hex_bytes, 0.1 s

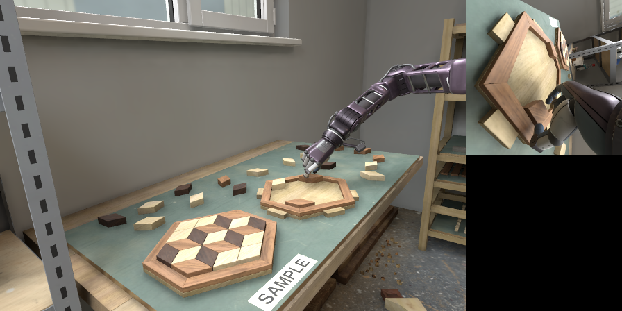R 218 321 901, -37 87 32, -66 1 -76, 26, tips 13 13 91, 14 65 92, 5 37 53, -9 35 47, -18 35 43. Base. Camera 359, -1 26 97, 100 5 0

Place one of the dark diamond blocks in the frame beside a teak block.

7A17B07A28548408ADAAD8008008007F38028008008008218017F98147FE7F9814800800800
